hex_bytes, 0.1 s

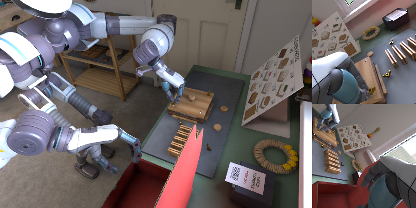R -133 532 345, 42 88 -22, 86 -31 42, 46, tips 22 25 153, 30 92 154, 6 91 154. L 37 650 744, 3 100 0, -95 3 30, 0, tips 22 -51 153, 26 -68 155, 9 -56 79. Base. Camera 740, -5 67 74, 100 7 0

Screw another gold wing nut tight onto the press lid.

8008008008008008009C5800800800800800800800800800804801813802803855FFF800800800800800800800800800800800800
